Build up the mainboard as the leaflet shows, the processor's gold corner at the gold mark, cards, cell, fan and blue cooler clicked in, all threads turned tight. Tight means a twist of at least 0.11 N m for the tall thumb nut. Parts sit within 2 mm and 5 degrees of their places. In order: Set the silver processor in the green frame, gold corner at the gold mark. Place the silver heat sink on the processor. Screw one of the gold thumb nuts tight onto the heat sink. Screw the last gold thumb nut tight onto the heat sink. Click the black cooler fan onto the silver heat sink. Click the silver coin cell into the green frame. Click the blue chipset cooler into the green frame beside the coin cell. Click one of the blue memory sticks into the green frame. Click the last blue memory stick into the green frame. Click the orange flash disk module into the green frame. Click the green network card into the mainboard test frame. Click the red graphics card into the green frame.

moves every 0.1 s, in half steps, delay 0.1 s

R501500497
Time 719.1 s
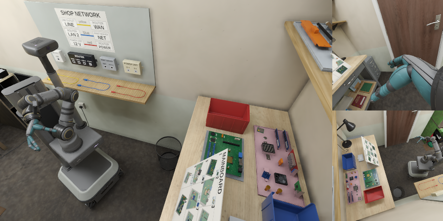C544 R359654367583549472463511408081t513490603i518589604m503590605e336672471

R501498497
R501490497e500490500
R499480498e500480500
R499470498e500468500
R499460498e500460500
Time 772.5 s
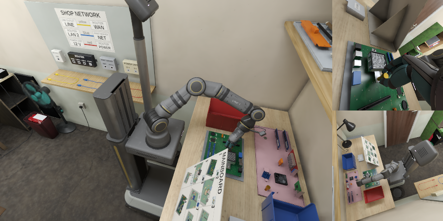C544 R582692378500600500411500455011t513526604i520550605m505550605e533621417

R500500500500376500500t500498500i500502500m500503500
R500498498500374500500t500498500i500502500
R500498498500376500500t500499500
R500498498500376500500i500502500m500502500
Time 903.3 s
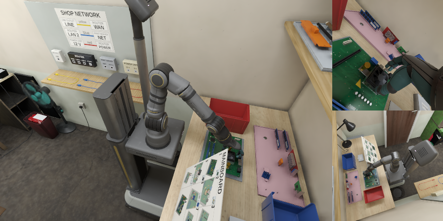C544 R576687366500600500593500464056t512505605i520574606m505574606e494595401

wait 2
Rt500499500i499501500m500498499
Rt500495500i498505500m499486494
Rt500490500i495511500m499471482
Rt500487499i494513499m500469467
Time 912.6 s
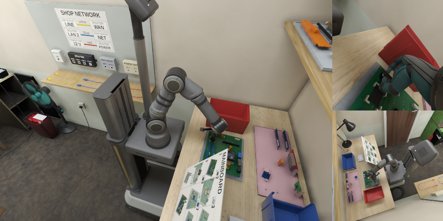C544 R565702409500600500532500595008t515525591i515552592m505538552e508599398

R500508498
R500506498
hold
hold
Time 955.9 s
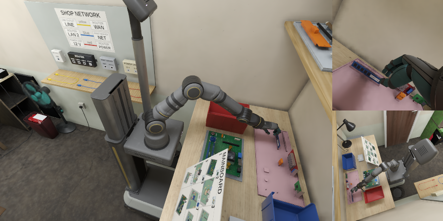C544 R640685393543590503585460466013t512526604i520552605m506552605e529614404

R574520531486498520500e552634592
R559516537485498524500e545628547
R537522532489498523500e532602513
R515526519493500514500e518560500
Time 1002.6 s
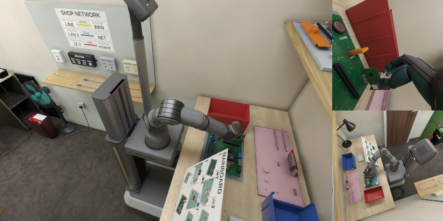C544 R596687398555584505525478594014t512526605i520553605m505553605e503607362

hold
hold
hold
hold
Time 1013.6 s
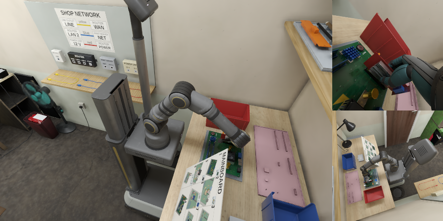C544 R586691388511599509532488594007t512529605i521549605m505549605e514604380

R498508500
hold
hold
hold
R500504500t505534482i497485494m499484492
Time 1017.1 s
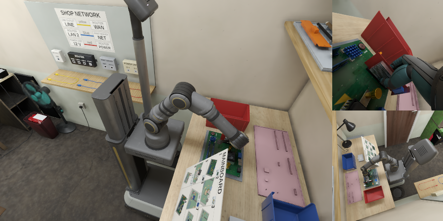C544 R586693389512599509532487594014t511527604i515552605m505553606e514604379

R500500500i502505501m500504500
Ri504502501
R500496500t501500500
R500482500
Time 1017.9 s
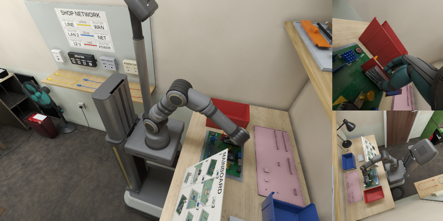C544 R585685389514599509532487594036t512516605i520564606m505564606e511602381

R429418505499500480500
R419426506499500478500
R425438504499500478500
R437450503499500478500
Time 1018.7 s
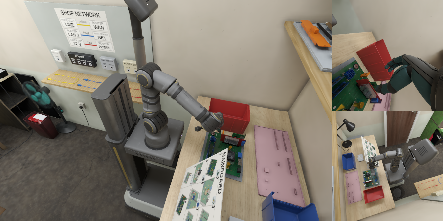C544 R564663391542591507527481594050t512508605i520570606m505570606e481594400

hold
hold
hold
hold
hold
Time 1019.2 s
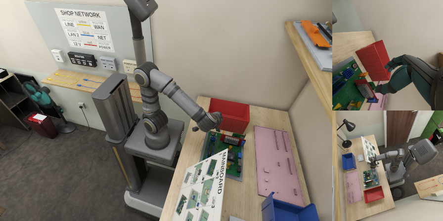C544 R563662391546589506526480594050t512508605i520570606m505570606e478594402

R502502500
hold
hold
R501500498
hold
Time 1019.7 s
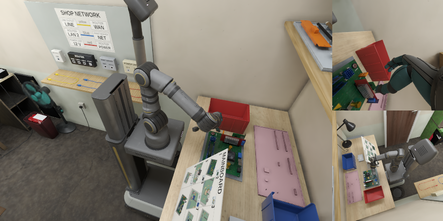C544 R563662391546589506526480594050t512508605i520570606m505570606e478594402

hold
hold
hold
hold
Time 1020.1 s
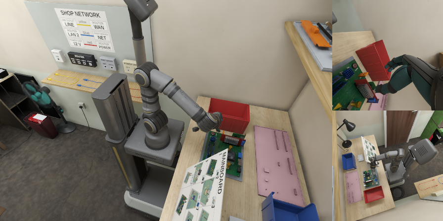C544 R563662390546589506526480594050t512508605i520570606m505570606e478594402

hold
hold
hold
hold
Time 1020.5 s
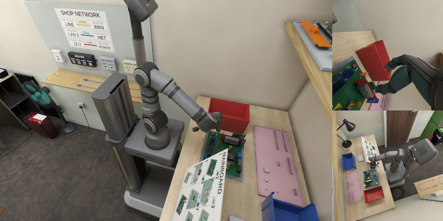C544 R563662390546589506526480594050t512508605i520570606m505570606e478594402

done
